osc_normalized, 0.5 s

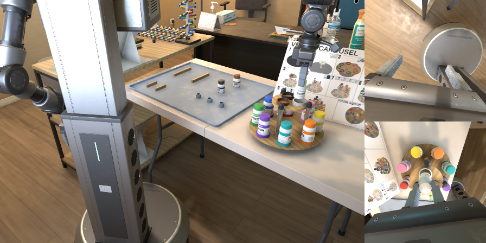R 82 -678 949, 0 0 -100, -96 28 0, 29. L 95 248 584, 8 -3 -100, -13 -99 2, 110. Base. Camera -934 -457 1373, 84 17 -51, 18 -98 -3

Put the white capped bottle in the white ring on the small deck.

[-0.006, -0.001, -0.017, 0.000, 0.000, 0.000, 0.59, 0.000, 0.000, 0.000, 0.000, 0.000, 0.000, -1.00, 0.000, 0.000, 0.000]
